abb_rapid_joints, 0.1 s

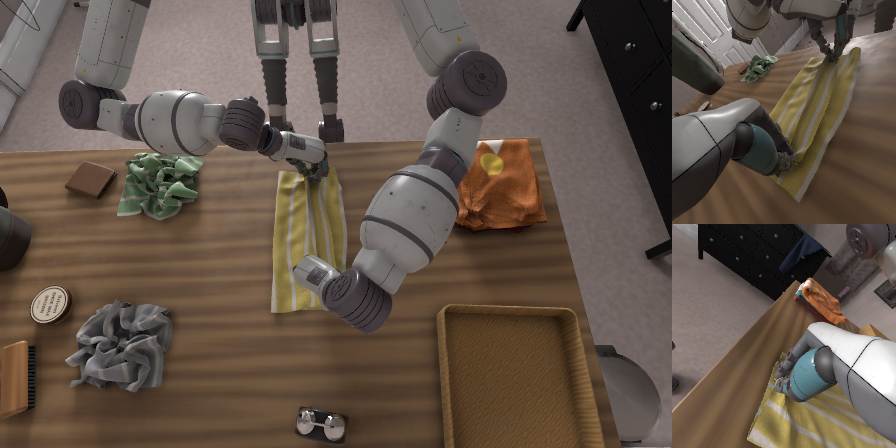R joints 70 34 -67 122 65 -68 -17, 475 76 809, 0 0 -100, -3 100 0, 0, tips 21 47 153, 31 64 155, 3 61 154. L joints 93 28 -73 63 106 -88 -93, 783 116 812, -1 1 -100, 55 83 1, 0, tips 21 -48 154, 30 -63 154, 11 -63 156. Torso joints 445. Base. Camera 1000 196 1641, -41 -6 -91, -1 100 -6
T_ROB_R: MoveAbsJ [69.5,34.2,-66.9,121.9,64.6,-67.6,-17.3], vmax, fine, tool0;
T_ROB_R: g_MoveTo 0.0;
T_ROB_R: Set_thumb [20.7,47.3,153.3];
T_ROB_R: Set_index [30.6,64.2,155.5];
T_ROB_R: Set_middle [3.3,60.5,153.8];
T_ROB_L: MoveAbsJ [93.4,27.8,-73.1,62.5,105.9,-87.5,-93.3], vmax, fine, tool0;
T_ROB_L: g_MoveTo 0.0;
T_ROB_L: Set_thumb [20.5,-48.2,154.0];
T_ROB_L: Set_index [30.4,-63.0,154.5];
T_ROB_L: Set_middle [11.2,-63.2,155.9];
Set_torso [444.6];
Set_base [0.0,0.0,0.0];

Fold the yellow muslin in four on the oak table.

T_ROB_R: MoveAbsJ [69.1,34.2,-67.2,121.3,64.6,-67.0,-18.5], vmax, fine, tool0;
T_ROB_R: Set_thumb [26.5,85.9,135.4];
T_ROB_R: Set_index [27.8,35.3,141.4];
T_ROB_R: Set_middle [6.6,50.1,147.4];
T_ROB_L: MoveAbsJ [93.2,27.7,-73.0,62.4,105.6,-87.3,-93.5], vmax, fine, tool0;
T_ROB_L: Set_thumb [26.0,-89.2,134.3];
T_ROB_L: Set_index [28.1,-40.5,142.7];
T_ROB_L: Set_middle [6.6,-48.3,147.3];
